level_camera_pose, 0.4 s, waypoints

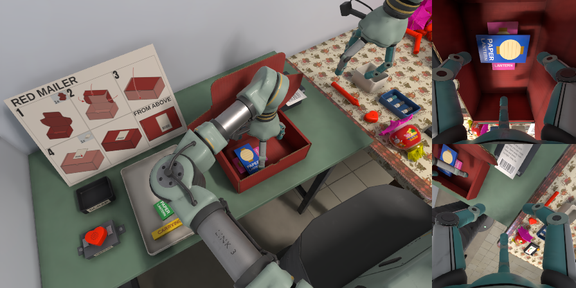R 317 456 522, -20 98 6, 86 15 49, 74, tips 0 -45 146, 39 23 146, -39 23 146. L 82 642 409, 0 100 0, -84 0 54, 123, tips 0 70 147, 60 -34 146, -60 -35 147. Base. Camera 707, -6 83 55, 100 8 0
R579614380480598506586515549074t500500500i500500500m500500500 L521660352500600500416500554123t500500500i500500500m500500500 B500500500

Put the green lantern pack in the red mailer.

L502648341501600500413500550089t500486500i481510500m517510500
